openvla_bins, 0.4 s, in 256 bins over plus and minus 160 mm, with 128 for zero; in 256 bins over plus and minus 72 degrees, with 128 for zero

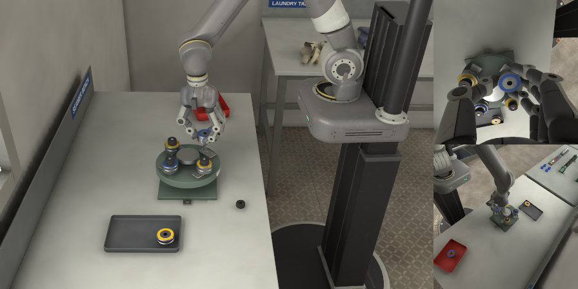R -44 -35 1457, 6 83 55, 98 6 -20, 40, tips 0 -25 174, 30 17 175, 0 38 179, -30 16 175. Camera 949, 2 -82 -57

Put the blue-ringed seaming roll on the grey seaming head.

127 145 139 128 128 128 42 128 128 128 128 129 129 128 128 127 128 128 128
